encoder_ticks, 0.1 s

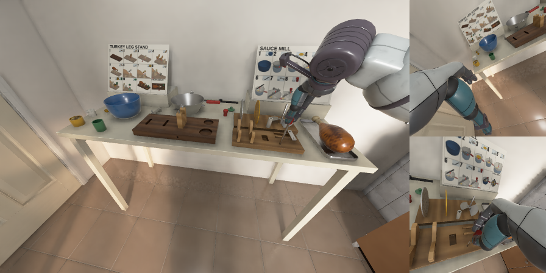R joints 127 64 -74 121 61 -102 97, 714 -320 151, 11 11 -99, 71 -70 0, 10, tips 22 41 153, 34 68 155, 9 74 155. L joints 23 71 65 107 82 -106 0, 469 690 238, 0 0 -100, -100 0 0, 119, tips 21 14 152, 30 -130 154, 6 -130 154. Torso joints 282. Base. Head 0 36. Camera 265 0 395, 80 0 -59, 0 -100 0
3493,2771,1209,3426,2737,882,3155,10,22,41,153,34,68,155,9,74,155,2311,2851,2787,3270,2979,840,2045,119,21,14,152,30,-130,154,6,-130,154,282,0,0,2048,2048,2463

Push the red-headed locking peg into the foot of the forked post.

3550,2755,1209,3408,2771,855,3134,0,23,56,148,32,62,153,9,66,151,2314,2855,2790,3267,2982,837,2045,119,21,13,152,30,-130,154,6,-130,154,277,0,0,2048,2048,2463
